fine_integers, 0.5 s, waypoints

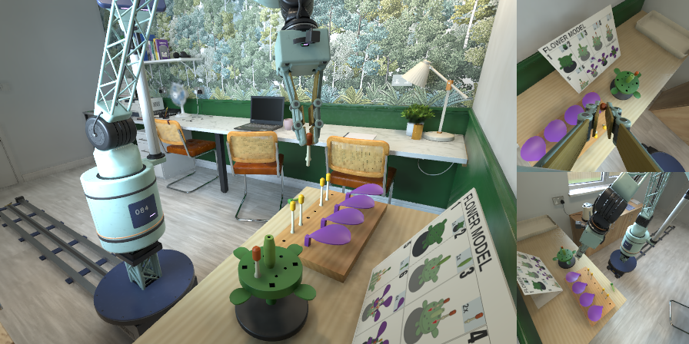R 881 33 336, 25 -31 -92, -78 -62 -1, 14. Camera 1133 -546 493, -53 76 -37, 83 56 -4
88133,3288,33649,26241,-12717,5517,1399

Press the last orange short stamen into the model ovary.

89914,-10413,28607,24331,-15107,5266,42
